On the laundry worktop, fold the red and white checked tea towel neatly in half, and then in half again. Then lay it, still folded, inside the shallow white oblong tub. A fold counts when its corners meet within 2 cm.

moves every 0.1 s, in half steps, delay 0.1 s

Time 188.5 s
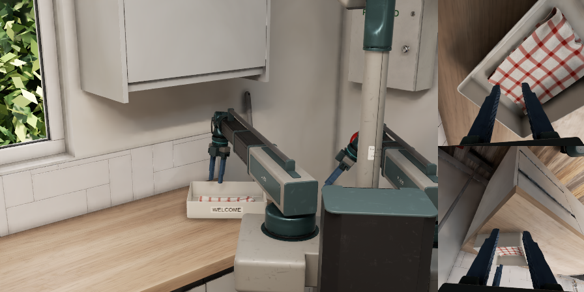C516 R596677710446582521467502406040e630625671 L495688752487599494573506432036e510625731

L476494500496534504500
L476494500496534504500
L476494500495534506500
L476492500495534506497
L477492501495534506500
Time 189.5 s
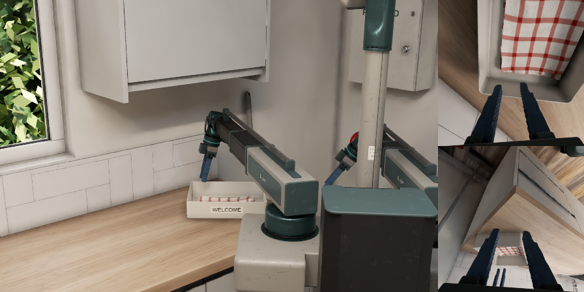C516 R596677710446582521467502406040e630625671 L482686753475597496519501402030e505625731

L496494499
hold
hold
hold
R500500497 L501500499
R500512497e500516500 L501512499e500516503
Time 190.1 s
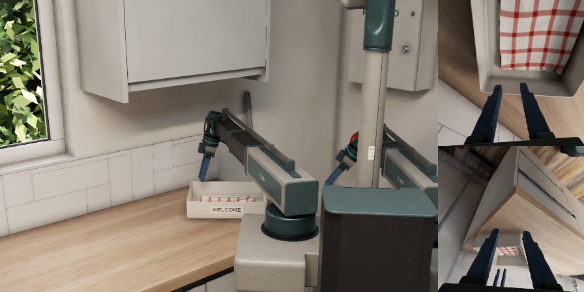C516 R596677710446582521467502406040e630626671 L481686754474597496515500401030e504626731

R501530499e499532501 L500528497e500532503
R501546499e497542503 L500544497e499542501
R501554499e495546503 L501554499e496546502
R500554497e495546503 L501554499e496546502
R500552497e496546502 L501554499e497546503
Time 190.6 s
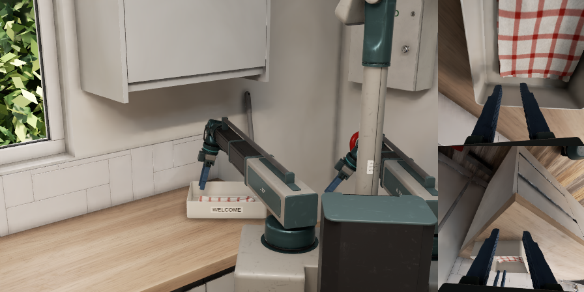C516 R596687710448583520467502406040e630634672 L481696754475597497515500401030e504634731

R500552497e499546501 L500552497e499546501
R501548499e500544500 L500550497499500504500e500544503
R501538499e507546498 L501540499e506546502
R501520499e507530498 L501524499e506530502
Re503510500 L501504499e501510501
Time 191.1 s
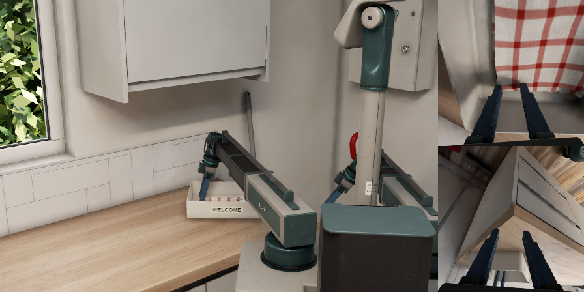C516 R596699710447582521467502406040e630646672 L481708754474596496515500401030e504646731

L500494497500500500497
hold
hold
hold
hold
L501498499501500499500
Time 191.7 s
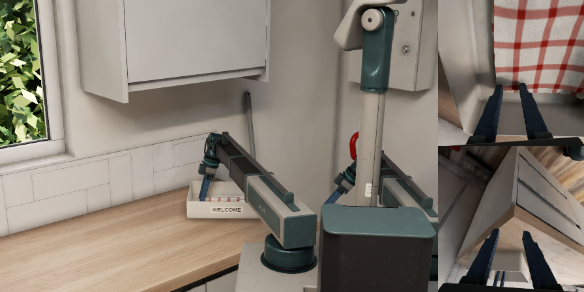C516 R596699710446582521467502406040e630647671 L481708754474596496515500401027e504647731

L503500497502500494500
L503500497501500490500
L503502497502500489500
L501502499502500489500
L501500496502500486500
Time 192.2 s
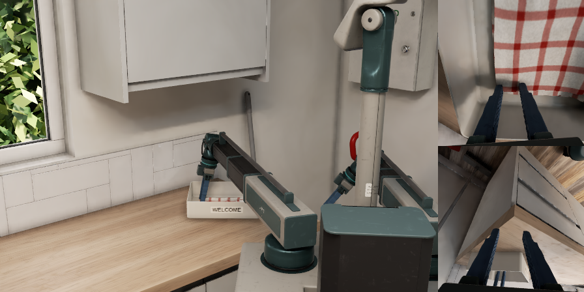C516 R596699710446582521467502406040e630647671 L481709753481598497515500401028e502647731

L503500497
L503500497501500493500
hold
hold
hold
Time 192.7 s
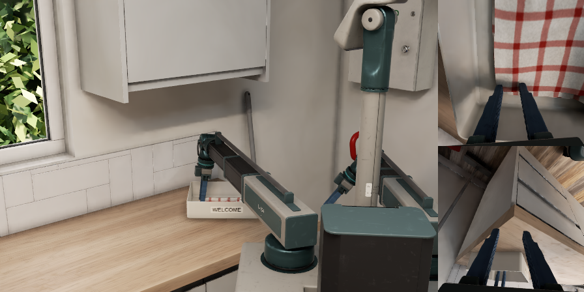C516 R596699710446582521467502406040e630647672 L481709753487599499515501401028e498647730

L501498499500500500490
hold
hold
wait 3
L501498496499500501491
L502498491
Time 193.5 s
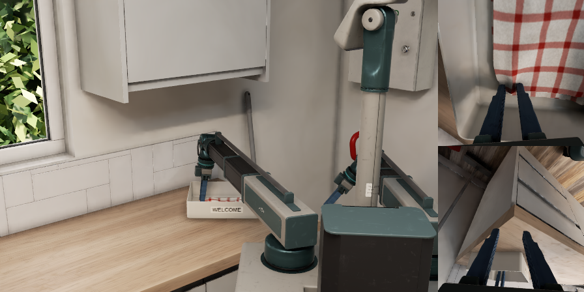C516 R596699710446582521467502406040e630647672 L481709753487599499515501401012e498647730

L502500489499500499497
L502500486
L501500487
L501498490
hold
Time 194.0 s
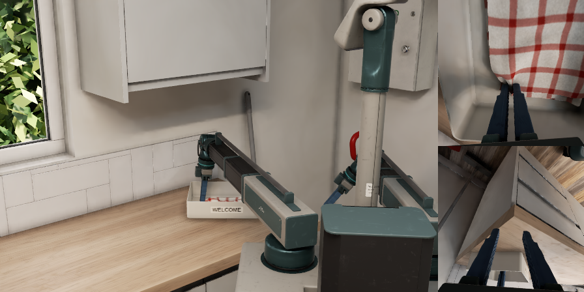C516 R596699710446582521467502406040e630647672 L482709751488599498515500401007e498647728

hold
L500498500500500500505
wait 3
L500498497500500500505
L499498499500500500496
hold
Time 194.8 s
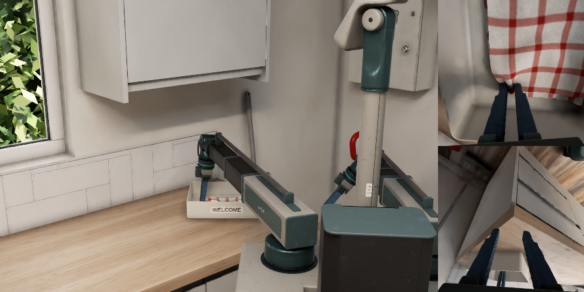C516 R596699710446582521467503406040e630647672 L482709751488599499515501401011e498647728

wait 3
R500502500 L501500499
L501502499500500500505
R499500499
hold
L499500499497500500497
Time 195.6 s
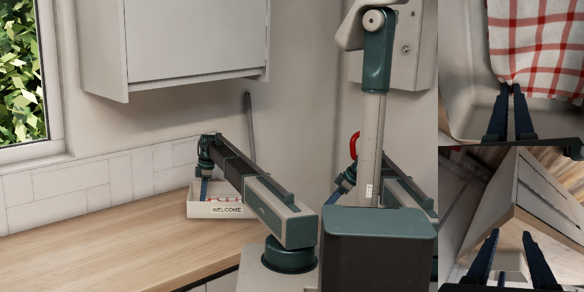C516 R596699710446582521467503406040e630648672 L482710751488599499515501401009e498648728

L499500501499500501495
L499500501500500500500
hold
hold
hold
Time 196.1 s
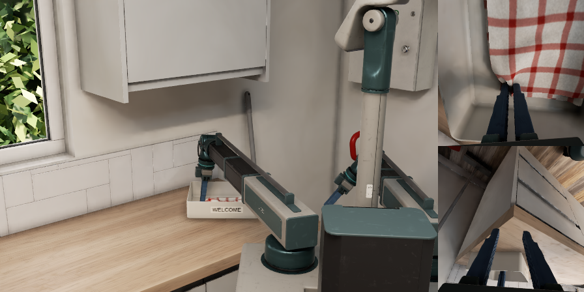C516 R596699710446582521467503406040e630648672 L482710751488599499515501401007e498648728

L500500500497500500508
hold
L499500504500500500508
L498500506
L498500509500500500508
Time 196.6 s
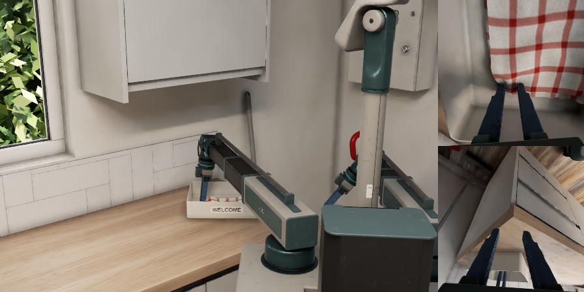C516 R596699710446582521467503406040e630648672 L482710751488599499515500401022e498648728

L498500511
L497500513
L497500513
L497500513
L498500511
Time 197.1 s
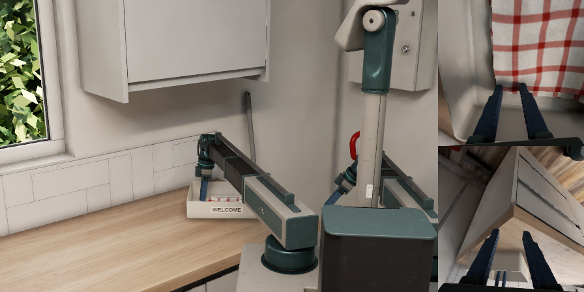C516 R596699710446582521467503406040e630648672 L482710752488599498515500401028e497648730

hold
hold
hold
R499494501e500494500 L498494506e500494503
R499480501e500480500 L498482506e500480503
R500462500e500466500 L499464504e500466503
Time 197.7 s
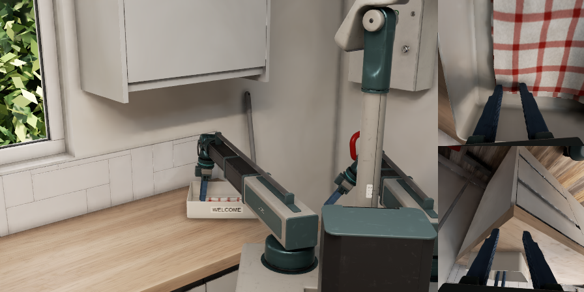C516 R596699710446582521467503406040e630647672 L482709753488599498515500401029e497647730

R503446497e504456498 L501444499e501456501
R501436496e507452498 L501434496e504452501
R500438497e504454498 L500436497e503454500
R501442499e503454500 L501438499e501454501
R501444499e501454501 L501438499e501454501
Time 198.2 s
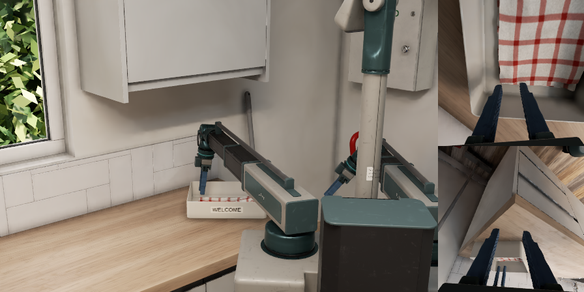C516 R596687710445581521467502406040e631636671 L481699754487599498515500401030e498636730

R501450499e497454503 L501444499e499454501
R500464497e495462503 L500458497e496462502
hold
R501494499
L501498499
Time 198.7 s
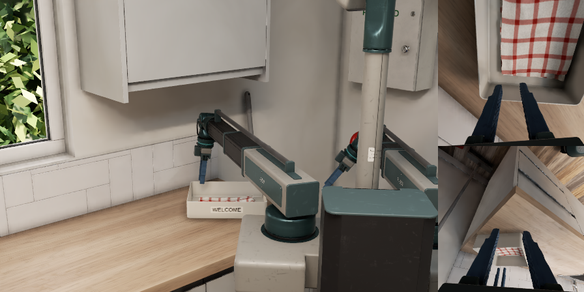C516 R596678710447582521467502406040e630626671 L481689754488599499515500401030e497626730

hold
hold
L496494496500508500500
L488496495499516499504
L478496491499526499500
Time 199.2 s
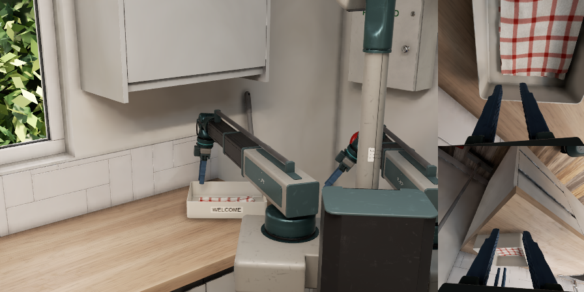C516 R596678710446582521467502406040e630626671 L481689754488599499511500401030e497626730

L471498490500534497507
L470496489500538497500
L470496489499538499507
L471496490500536500500
L470496489500536500503
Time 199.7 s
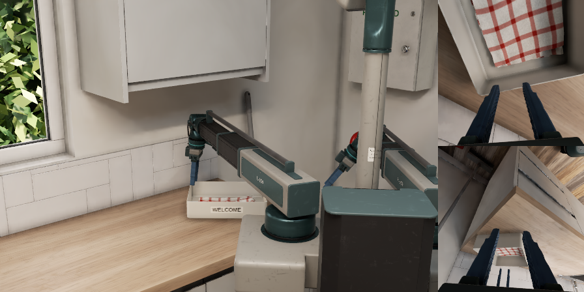C516 R596678710446582521467502406040e630626672 L472689751490600501477499403039e488626726

L468496488499536499500
L470496489500538497503
L471496490501538499500
L470496489500538500500
L470496489500536500500
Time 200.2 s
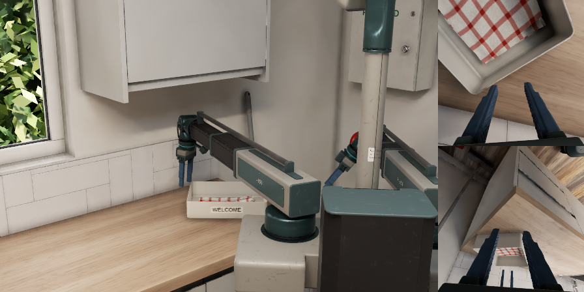C516 R596678710446582521467502406040e630626672 L465689749492600504449500414045e481626723

L470496489500538500505
L470496489501536501500
L470496489501536501503
L470496489500536500500
L468496491500538500503
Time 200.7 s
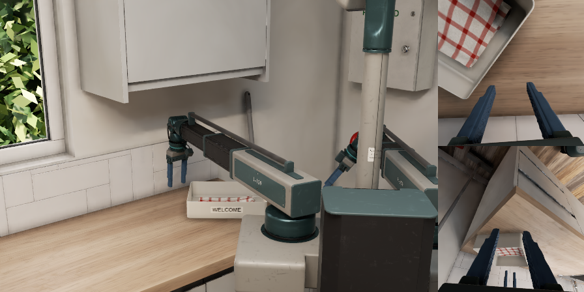C516 R596678710446582521467502406040e630626672 L456689747494600506423500436053e473626720

L470496489503538500500
L470496489503538500500
L470496489501536501500
L473496492503534503503
L478496491503528503500
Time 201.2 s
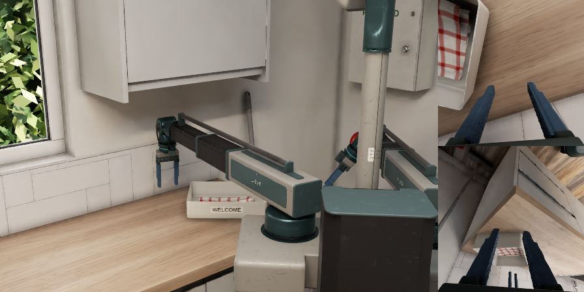C516 R596678710446582521467502406040e630626672 L448689744497600509406500466059e464626717

L485496492501518501500
hold
L501496499500502500500
hold
hold
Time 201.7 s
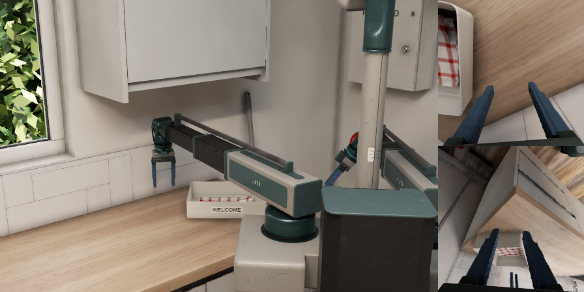C516 R596678710447582521467502406040e630626672 L445689744498599510403500477059e461626715

hold
hold
hold
hold
hold
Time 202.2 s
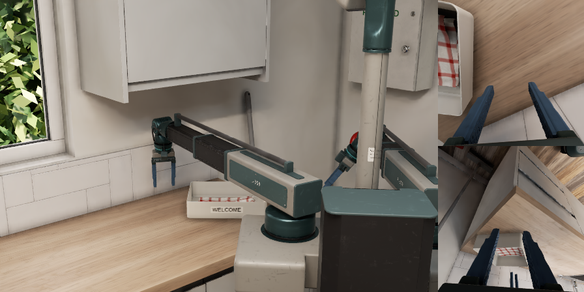C516 R596678710447582521467502406040e630626672 L445689744498599510403500477059e461626715

done
